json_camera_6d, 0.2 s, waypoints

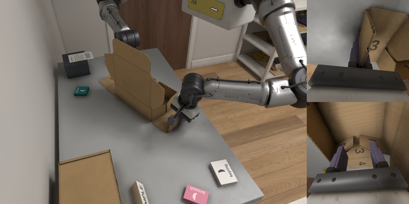R -99 -107 963, -2 76 65, -70 46 -55, 53. L 105 68 844, -12 66 74, -69 -60 41, 2. Base. Camera 633, 1 -75 -66
{"right": {"position": [-0.099, -0.107, 0.963], "rotation": [0.718, 0.463, -0.519, -0.695, 0.461, -0.551], "gripper": 0.053}, "left": {"position": [0.105, 0.068, 0.844], "rotation": [-0.715, 0.461, -0.526, -0.689, -0.596, 0.413], "gripper": 0.002}, "base": [0.000, 0.000, 0.000]}

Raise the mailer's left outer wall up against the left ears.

{"right": {"position": [-0.095, -0.100, 0.974], "rotation": [0.717, 0.464, -0.520, -0.698, 0.471, -0.540], "gripper": 0.054}, "left": {"position": [0.119, 0.077, 0.838], "rotation": [-0.715, 0.457, -0.530, -0.691, -0.576, 0.436], "gripper": 0.001}, "base": [0.000, 0.000, 0.000]}
